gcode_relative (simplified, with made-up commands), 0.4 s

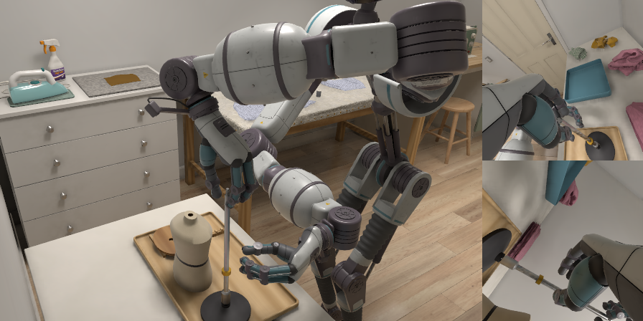R 630 352 177, 87 -49 0, 49 87 1, 32, tips 21 32 153, 30 84 155, 6 84 154. L 681 328 349, 0 0 -100, 51 -86 0, 22, tips 22 -37 153, 33 -80 155, 9 -79 154. Camera 976 1015 833, -38 -79 -48, -91 42 3

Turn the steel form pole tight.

T1 G91 G1 X0.0 Y0.0 Z0.0 A0.0 B0.0 C0.0 S32.3
T2 G91 G1 X0.0 Y0.1 Z-0.3 A0.0 B0.0 C0.0 S17.9
T2 M100 (thumb) -0.1 -3.4 0.0
T2 M100 (index) -0.1 5.2 0.1
T2 M100 (middle) -0.8 4.1 0.1
